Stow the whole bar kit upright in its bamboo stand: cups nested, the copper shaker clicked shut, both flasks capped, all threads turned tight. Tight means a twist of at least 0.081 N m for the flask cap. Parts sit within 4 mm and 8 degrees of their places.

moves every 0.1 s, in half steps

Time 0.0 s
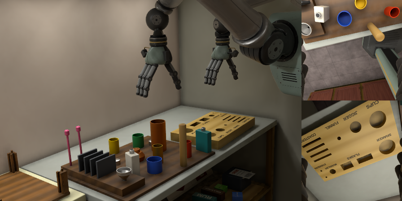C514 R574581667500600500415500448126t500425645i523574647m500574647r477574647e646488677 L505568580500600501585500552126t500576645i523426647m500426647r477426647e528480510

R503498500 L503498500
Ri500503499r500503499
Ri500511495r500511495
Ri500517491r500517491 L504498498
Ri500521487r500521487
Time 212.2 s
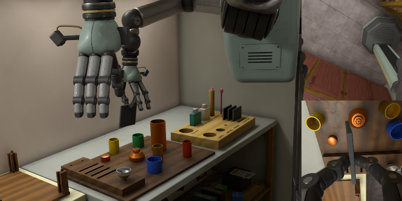C514 R477589613491599491576501435001t500490645i523578644m500509646r477582644e539496654 L476539430500600500525500597126t500576645i523426647m500426647r477426647e542453395

R589470568497498510500
R587480567495498509500
R587488567495498509500
R590494567497498508500
R593496566498500506500
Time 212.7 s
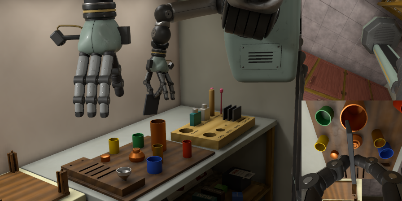C514 R501585631482598487577506437001t500490645i523578644m500509646r477582644e577500666 L476539430500600500525500597126t500576645i523426647m500426647r477426647e542453395

R591498565498500506500
R590498564
R590500564500498500500
R591502562
R590504561500498497500
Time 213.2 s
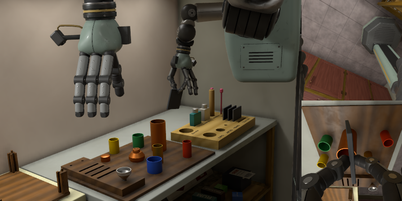C514 R526586649480597486578507437001t500490645i523578644m500509646r477582644e610508661 L476539430500600500525500597126t500576645i523426647m500426647r477426647e541453395

R592502561501498493500e570492474
R594502562501498493500e562470473 Le499498502
R592504561503498492500e555460472
R592504558503498492500e542454472
R592502558502500491500e531446476
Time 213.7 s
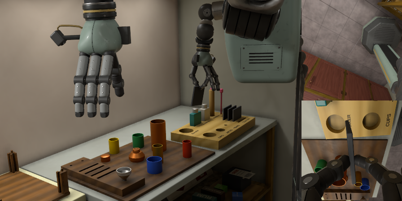C514 R551587666487598487579502439001t500490645i523578644m500509646r477582644e627501654 L476539430500600500525500597126t500576645i523426647m500426647r477426647e541453396

R592502558503500490500e525442479
R592504558503498490500e518440481
R590506557502498491500e510454485
R592506558502500491500e510474487
R593506556502500491500
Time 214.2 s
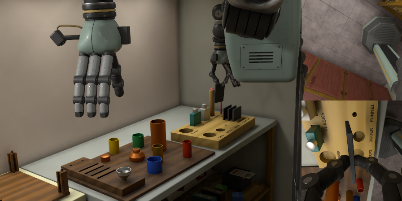C514 R577589683496599488580496440001t500490645i523578644m500509646r477582644e631488649 L476539430500600500525500597126t500576645i523426647m500426647r477426647e541452396

R595506555502498494500
R593506556502498494500
R593516553
R581534549
R563558537501500498500e489524514
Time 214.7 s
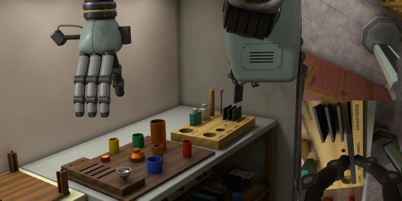C514 R601595697500599489580493440001t500490645i523578644m500509646r477582644e632485648 L476539430500600500525500597126t500576645i523426647m500426647r477426647e541452396

R538582520e484538520
R517584508
R506566502
R501538498
hold
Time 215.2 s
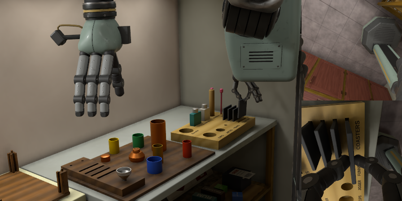C514 R604613700501599489580493441001t500490645i523578644m500509646r477582644e627493653 L476539430500600500525500597126t500576645i523426647m500426647r477426647e541452396

R501500496
hold
hold
R501496498
hold
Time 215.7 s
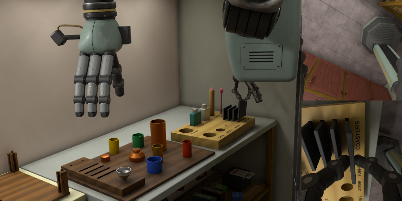C514 R604613700501599489580493441001t500490645i523578644m500509646r477582644e627493653 L476539430500600500525500597126t500576645i523426647m500426647r477426647e541452396

R498496496
R498496493
hold
hold
R501498498
hold
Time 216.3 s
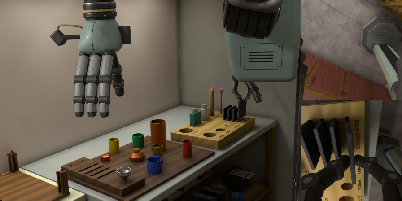C514 R604613699501599489580493441001t500490645i523578644m500509646r477582644e627493653 L476539430500600500525500597126t500576645i523426647m500426647r477426647e541452396

R500502500498502499500
R502506501497502498500
R502504501497502498500
hold
hold
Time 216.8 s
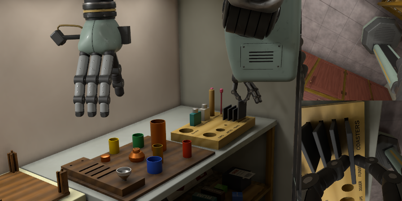C514 R604614700502599487579491440001t500490645i523578644m500509646r477582644e625495654 L476539430500600500525500597126t500576645i523426647m500426647r477426647e541452396

hold
hold
hold
R502498497
hold
R502498497
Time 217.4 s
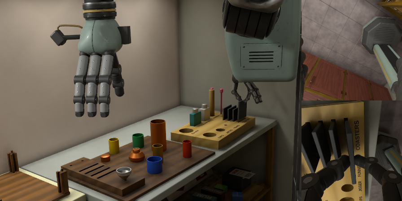C514 R604614700502599487579491440001t500490645i523578644m500509646r477582644e625495654 L476539430500600500525500597126t500576645i523426647m500426647r477426647e541452396

hold
hold
hold
R500500497
R500504497
R500506497
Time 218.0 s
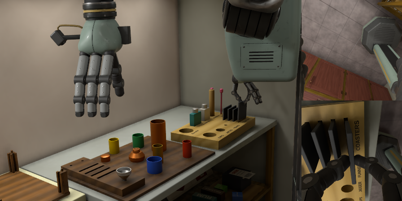C514 R604615699502599487579491440001t500490645i523578644m500509646r477582644e624495654 L476539430500600500525500597126t500576645i523426647m500426647r477426647e541452396

R501506498
R503504500
R504502501
R505500504
R505500504
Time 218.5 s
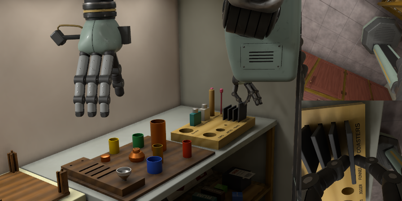C514 R605616700502599487579491440001t500490645i523578644m500509646r477582644e623496655 L476539430500600500525500597126t500576645i523426647m500426647r477426647e541452396

R503502500
R503504500
R503504500
R501504498
R501506496
